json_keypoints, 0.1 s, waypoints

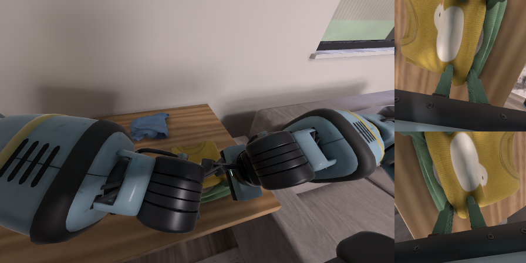R 433 -153 825, 47 10 -88, 88 -4 47, 26. L 428 -40 825, 47 -10 -88, -88 -1 -47, 26. Base. Head -16 38. Camera 243 -23 1165, 76 -21 -62, -27 -96 0
{"right": {"points": [376.7, -164.9, 930.4, 413.4, -152.4, 814.5, 453.5, -154.2, 836.0]}, "left": {"points": [371.4, -27.2, 930.3, 407.9, -40.1, 814.5, 448.2, -39.4, 836.1]}, "base": [0.0, 0.0, 0.000], "head": [-0.275, 0.668]}

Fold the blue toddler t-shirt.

{"right": {"points": [371.2, -164.9, 934.8, 406.4, -152.7, 818.4, 447.8, -154.5, 840.2]}, "left": {"points": [370.4, -27.6, 937.1, 400.3, -40.4, 819.1, 443.2, -39.7, 839.5]}, "base": [0.3, 0.8, 0.000]}
